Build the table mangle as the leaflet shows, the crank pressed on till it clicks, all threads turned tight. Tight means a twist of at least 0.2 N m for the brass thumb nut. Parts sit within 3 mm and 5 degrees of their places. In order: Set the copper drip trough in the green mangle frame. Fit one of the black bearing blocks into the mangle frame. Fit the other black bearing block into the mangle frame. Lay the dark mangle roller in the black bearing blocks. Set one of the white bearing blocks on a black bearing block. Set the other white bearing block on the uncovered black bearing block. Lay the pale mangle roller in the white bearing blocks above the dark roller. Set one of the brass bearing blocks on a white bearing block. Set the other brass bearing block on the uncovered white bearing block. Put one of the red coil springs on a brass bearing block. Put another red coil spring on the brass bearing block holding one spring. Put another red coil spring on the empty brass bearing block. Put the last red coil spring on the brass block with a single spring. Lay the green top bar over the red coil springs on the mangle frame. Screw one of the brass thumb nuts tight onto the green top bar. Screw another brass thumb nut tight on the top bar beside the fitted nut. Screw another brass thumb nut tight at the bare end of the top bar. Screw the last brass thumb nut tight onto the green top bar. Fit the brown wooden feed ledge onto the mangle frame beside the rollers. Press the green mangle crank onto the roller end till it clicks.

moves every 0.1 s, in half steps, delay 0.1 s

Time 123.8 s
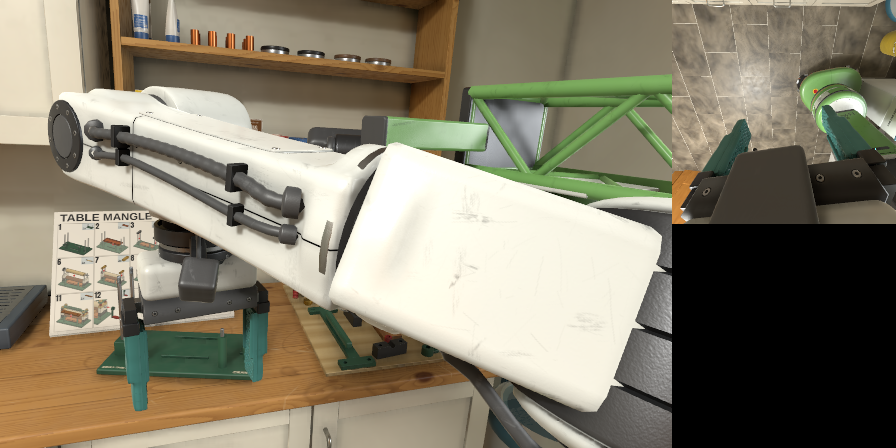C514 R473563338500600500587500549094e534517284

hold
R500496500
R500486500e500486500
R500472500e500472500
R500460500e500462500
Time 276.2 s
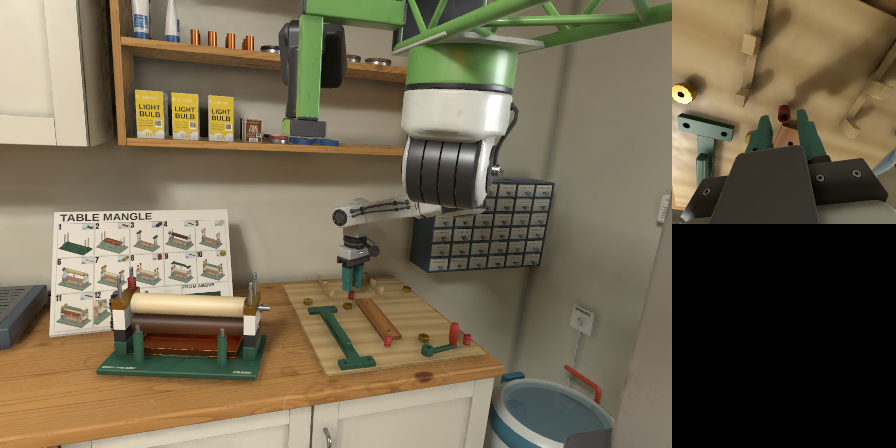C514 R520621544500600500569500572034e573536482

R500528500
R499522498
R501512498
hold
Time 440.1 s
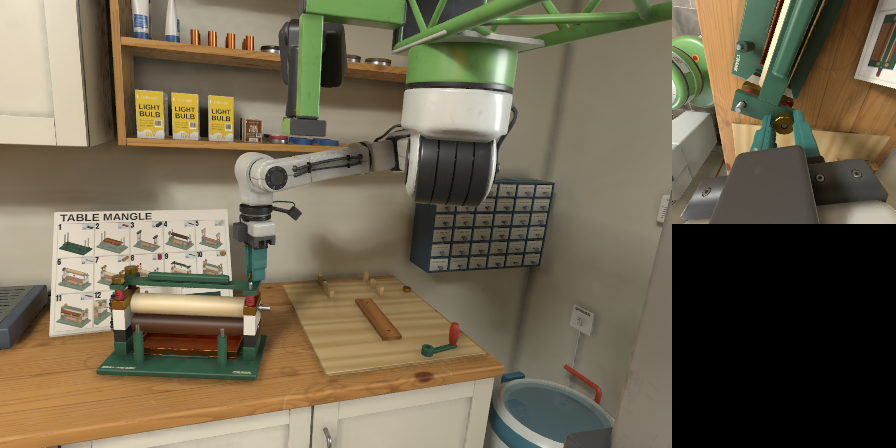C514 R461585469500600500452500588026e543512491

R498498501501614502500
R498498501501614502500
R498498501501614502500
R499498502501614502500e504514499
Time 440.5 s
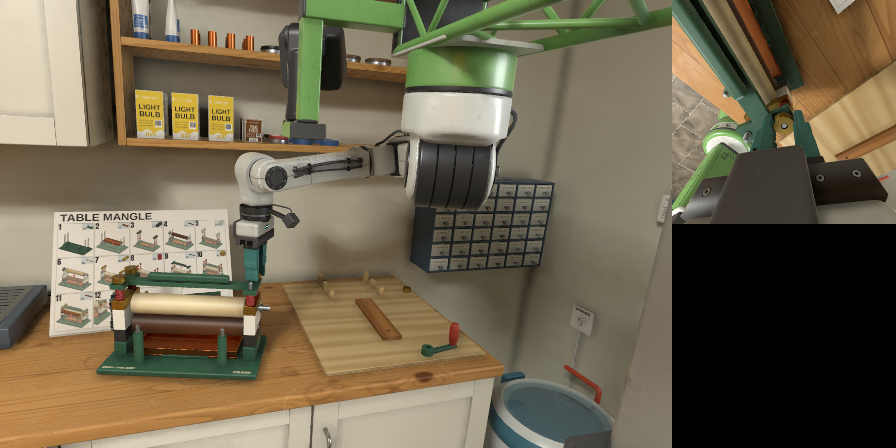C514 R461585469500600500543500590025e544517491

R501498502500614500500
R500498500500614500500e502512499
R500498500500614500504
R500498500500614500500
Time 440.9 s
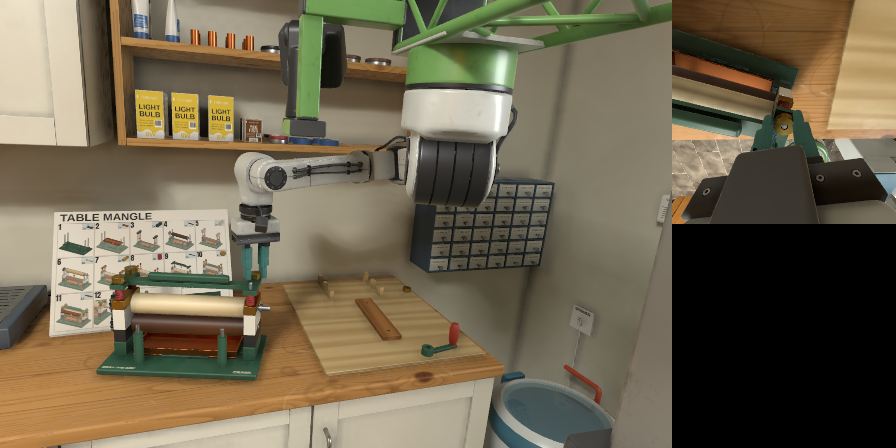C514 R461585469500600500596500529024e544520491

R500498500501614502500e501518498
R500498500501610502510
R500498500501594502507e504510499
R500500500500570500500
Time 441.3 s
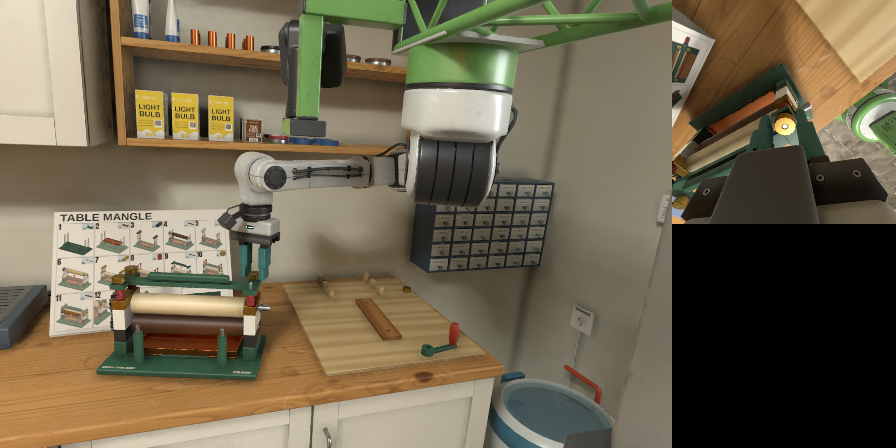C514 R461585469500600500588500453034e544523490

R500500500500514500500
R499500498500458500500
R501500498500418500500
R499498498500396500500e499478502
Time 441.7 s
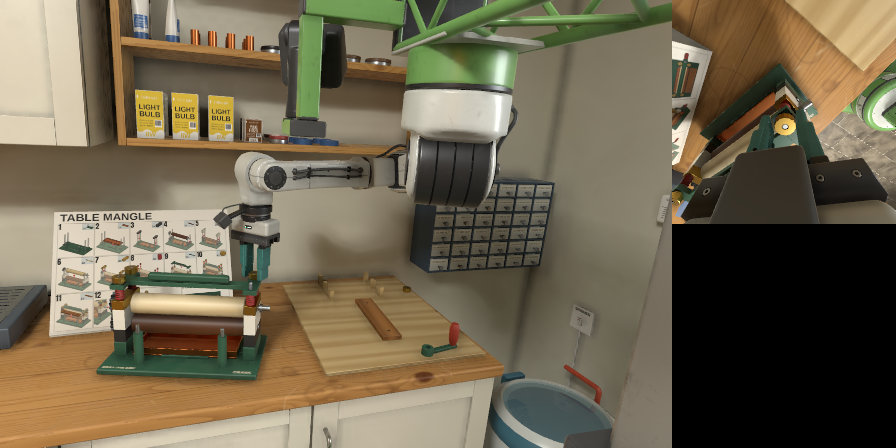C514 R461585469500600500596500471031e544523491

R500498500500388500500
R500500500500386500500
R502502499499386498500e499478502
R500498500499386498500
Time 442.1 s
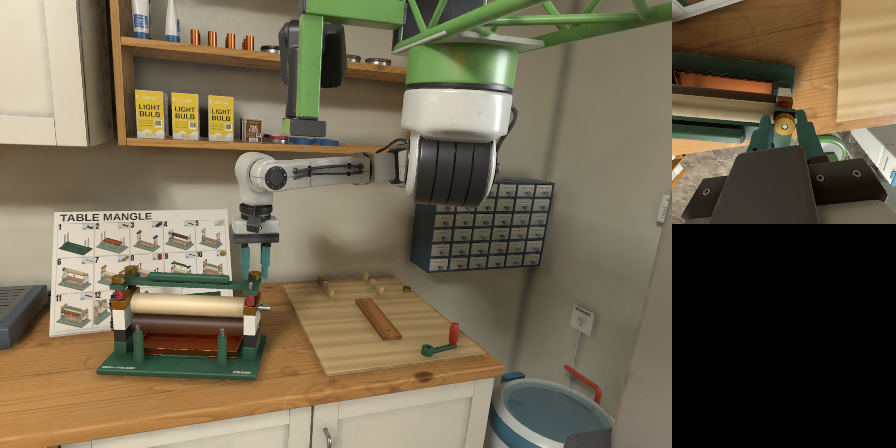C514 R461585469500600500586500551031e544519491

R500498500500386500500
R500498500500386500500e498484501
R502500499502386499500
R500500500502386499500e496478501
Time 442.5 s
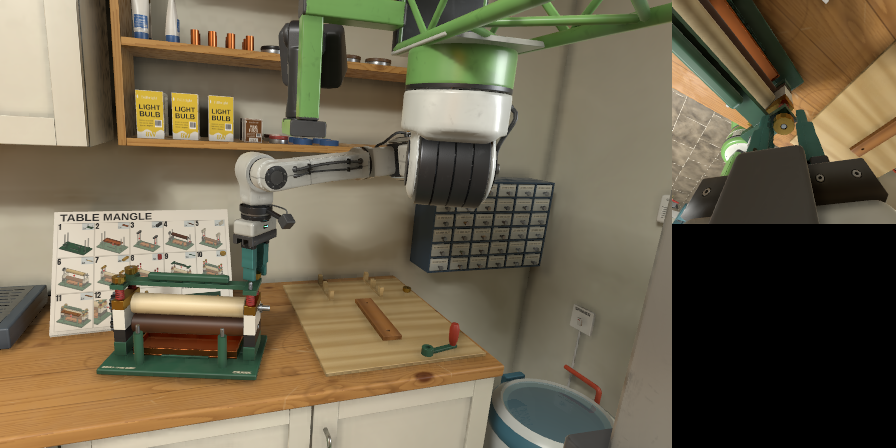C514 R461585469500600501520499598031e544515491

R500500500500386500500
R500498500499386498500
R500498500499386498500e496484501
R500500500500386500500
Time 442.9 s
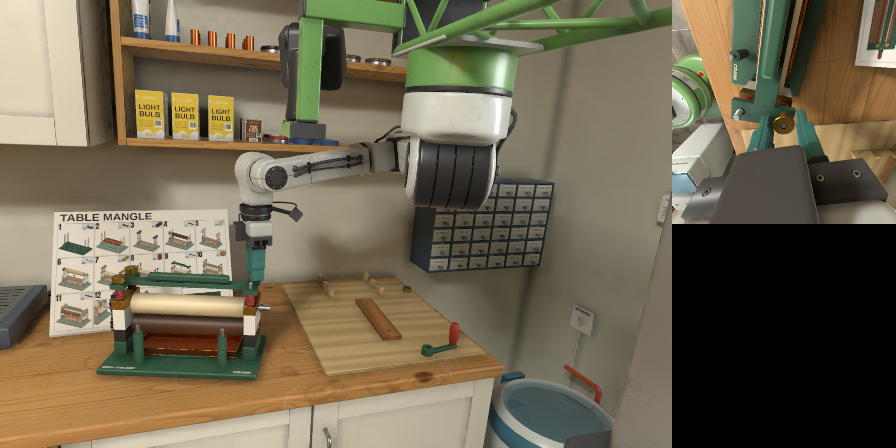C514 R461585469500600500441500580031e543512491

R500498500500386500500e501482502
R502500499500386500500
R499498498500386500500
R499502498500386500500e496486499
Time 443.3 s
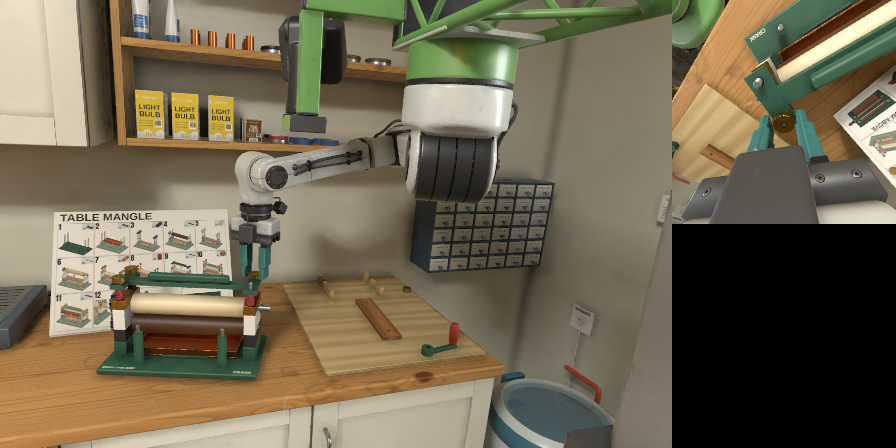C514 R461585469500600500400500510031e543509491

R500498500502386499500
R500498500502386499500
R500498500500386500500e498488499
R500500500499386498500
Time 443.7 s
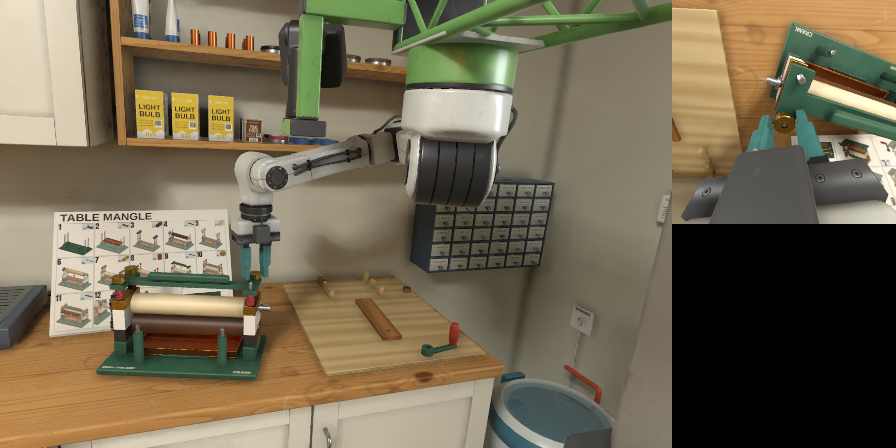C514 R461585469500600501420500441031e542507491

R500498500499386498500e496484499
R499498498500386500486
R500500500500388500500
R502500499500394500500e498490499
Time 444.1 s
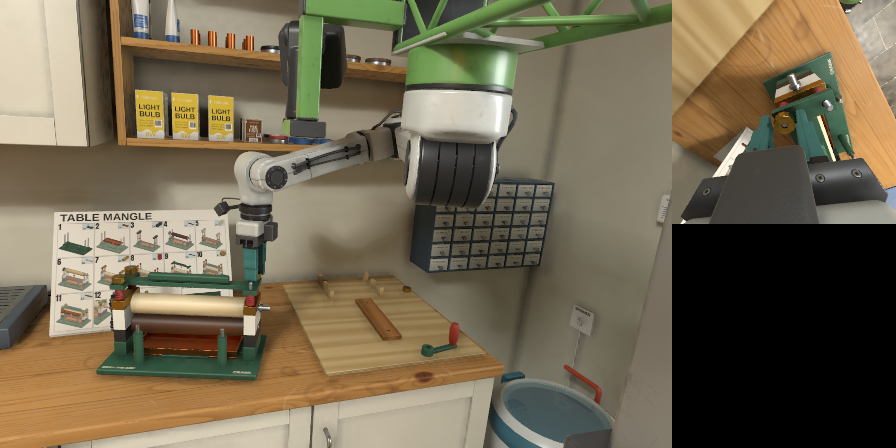C514 R461585469500600500500500400031e541504491

R500500500500432500500
R500500500500474500500
hold
hold
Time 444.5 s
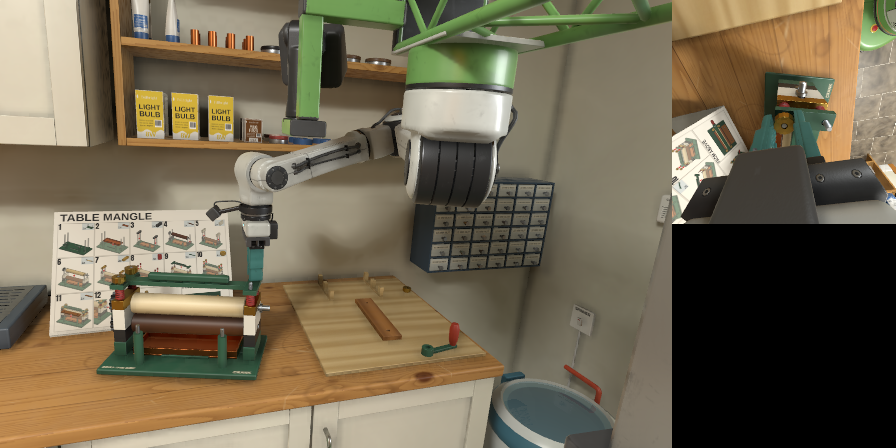C514 R461585469500600500531500405026e541503491

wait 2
R501500502500546500500
R501500502500592500500
R501500502500610500500e500508500
R501500502500612500500
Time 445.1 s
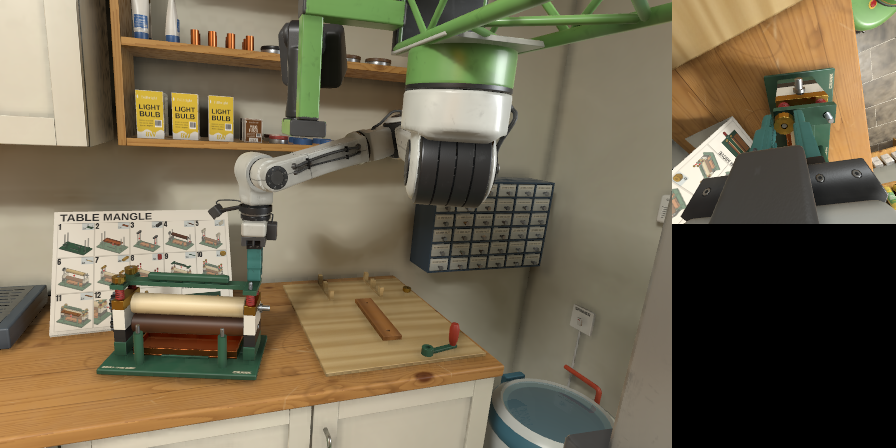C514 R461585469500600500489500401026e541504491

R500500500501612502500
R500500500501612502500e504508501
R500498500500612500500
R500498500500612500500
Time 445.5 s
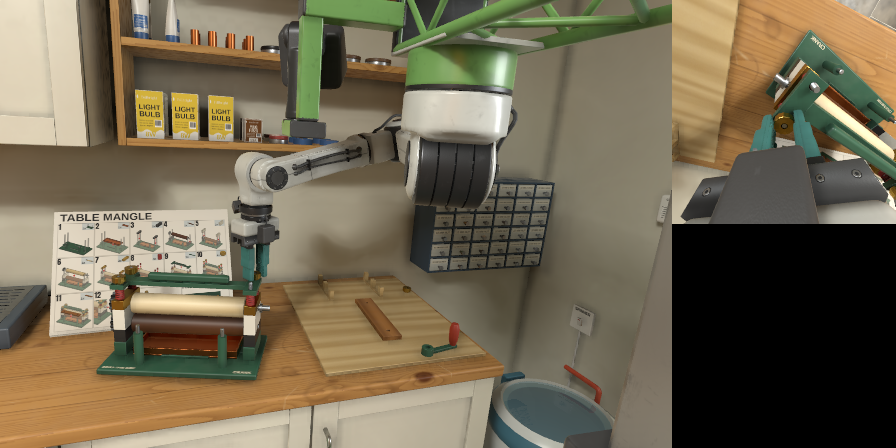C514 R461585469500600500420500440026e542506491

R500498500500612500500e500512500
R500498500501610502500
R500498500501610502500
R500498500501612502500e504508501
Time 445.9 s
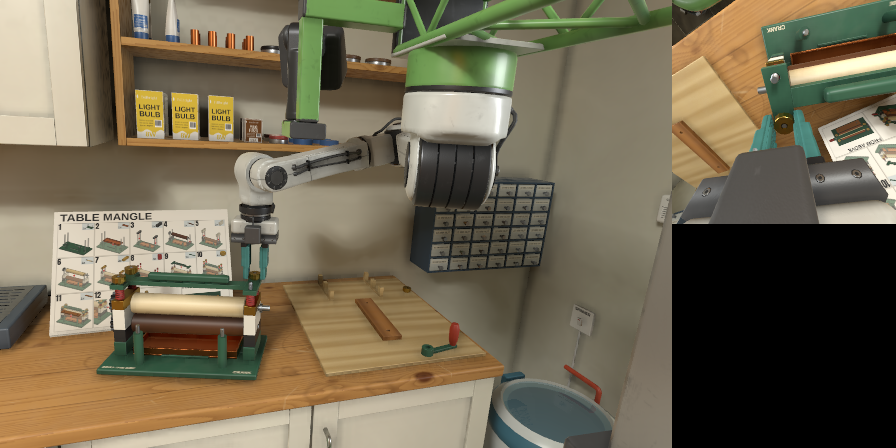C514 R461585469500600500401500517026e543510491

R500498500501612502500
R500498500500610500500
R500498500500610500500e500514500
R500498500501612502500
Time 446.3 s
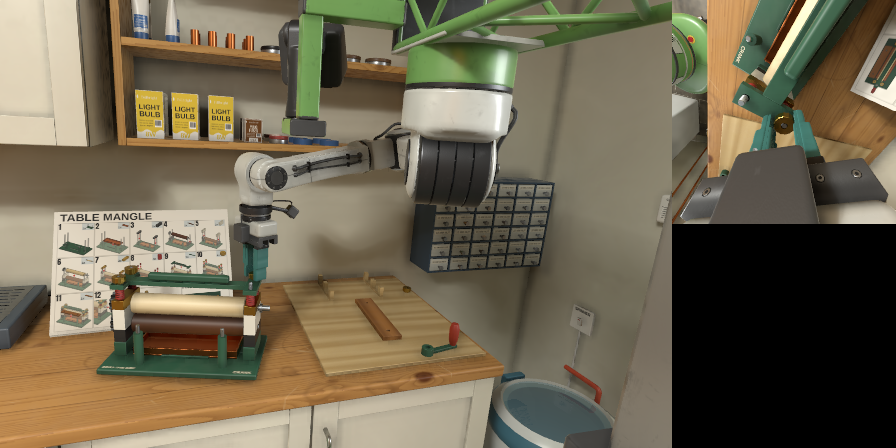C514 R461585469500600500445500583026e543512491

R500498500501612502500e502512499
R500498500501610502500
R500498500501610502500e502510499
R501498502501612502500
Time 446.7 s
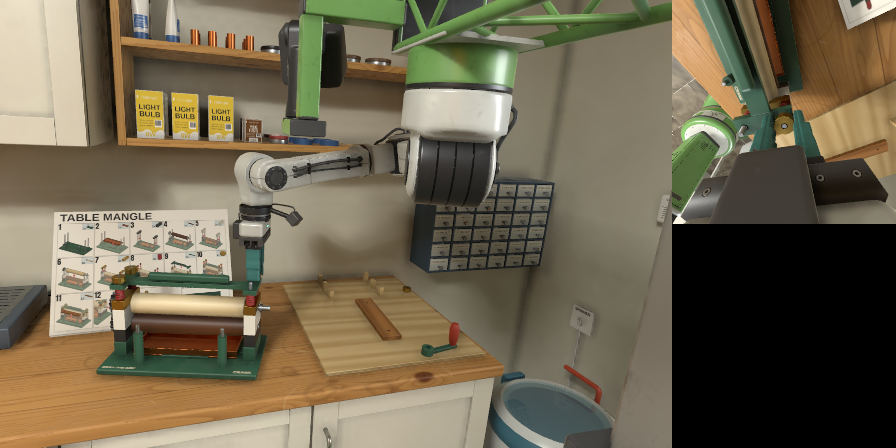C514 R461585469500600500522500597026e544515491

R501498502500612500500
R499498502500608500510e502514499
R499498502501594502506
R500498500501570502500
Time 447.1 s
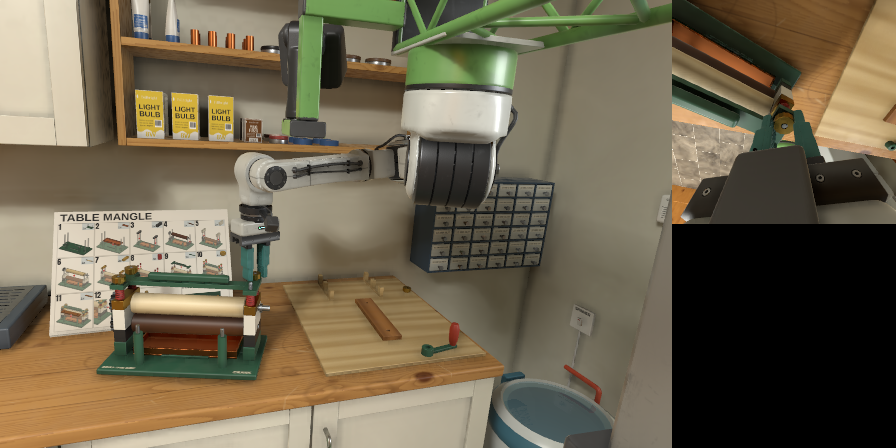C514 R461585469500600500585500553026e544518491

R501498498500514500500
R499500498500462500500
R500500500500430500500e496482501
R502500499500418500486
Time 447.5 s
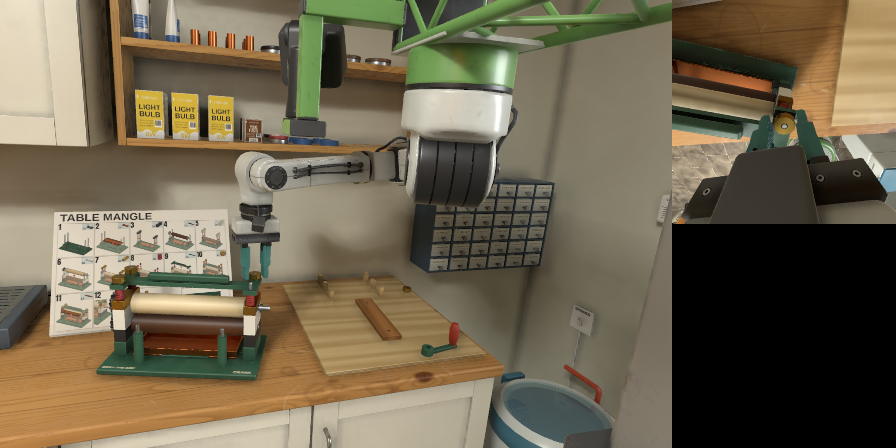C514 R461585469499600500585500552032e544518491

R500498500500414500500
R502500499501420498500
R502500499501450498500
R502500499500482500500
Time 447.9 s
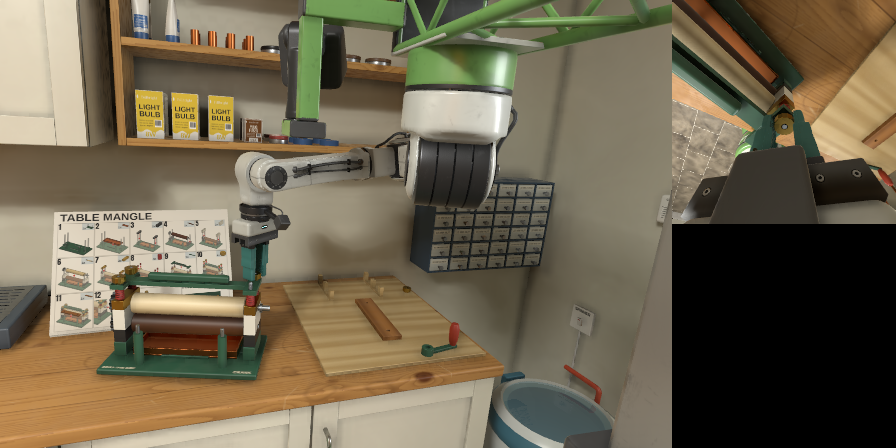C514 R461585469500600501542499591025e544516491

hold
R502500499500500500493
R502500499500500500504
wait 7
R502500499499526498500e498494501
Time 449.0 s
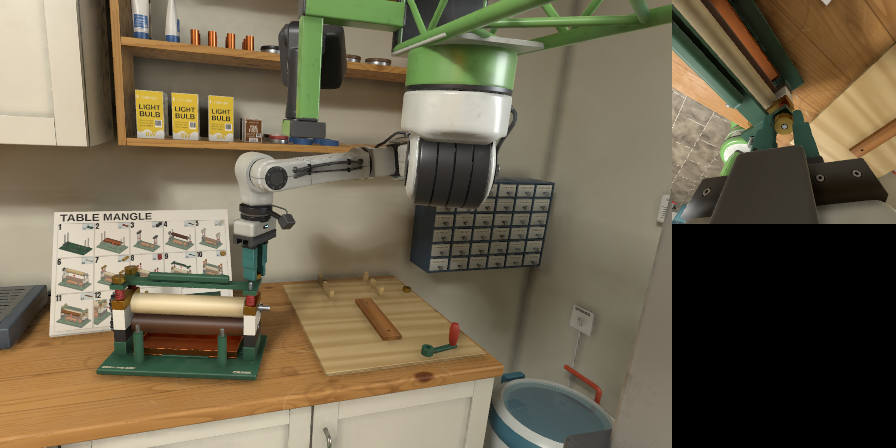C514 R461585469499600501539500592024e544516491

R502500499500546500500
R502500499500536500500
hold
hold
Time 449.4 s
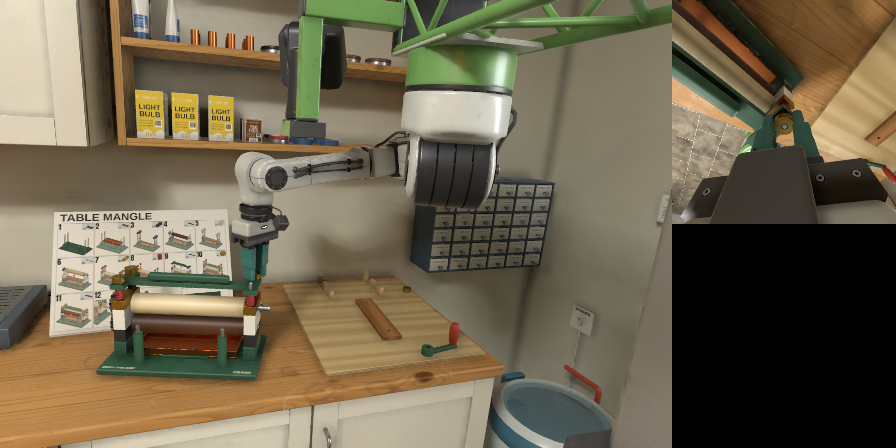C514 R461585469499600501557500582024e544516491

R502500499500544500500
R502500499500586500500
R500500500500602500500e498512499
R499500502500604500500
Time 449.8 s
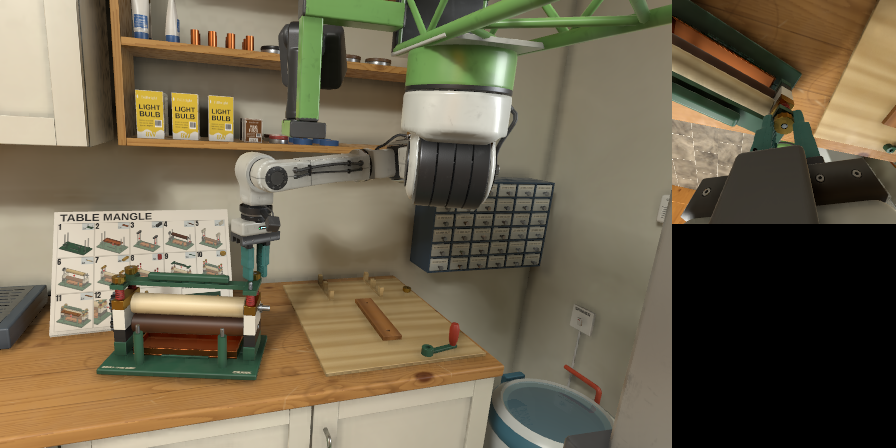C514 R461585469500600501584500554026e544518491

R500498500500604500490
R502498499500598500500e504516499
R500500500500562500500
R500500500500524500500
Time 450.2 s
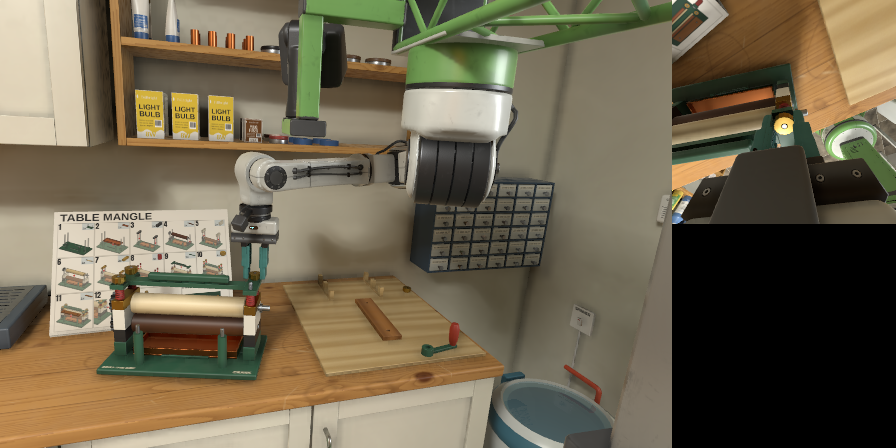C514 R461585469500600500599500487026e544521491

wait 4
R499500498500500500510
R499500498500500500509
hold
hold
hold
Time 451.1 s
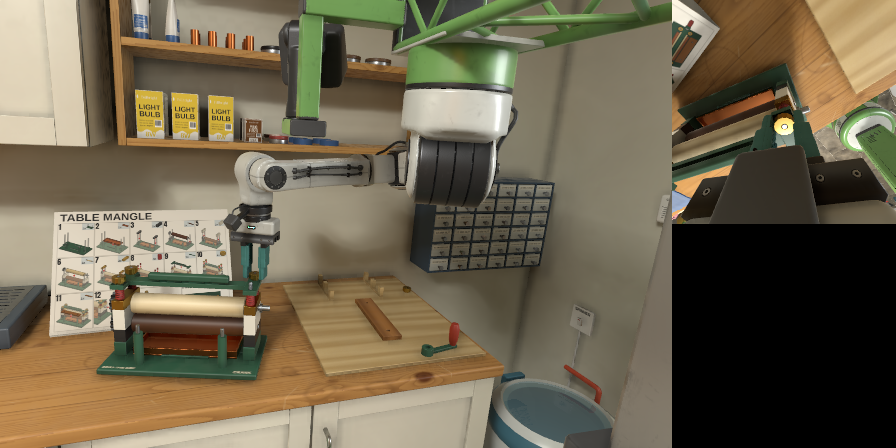C514 R461585469500600501599500483028e544521491

hold
hold
hold
R500488500
R502476501
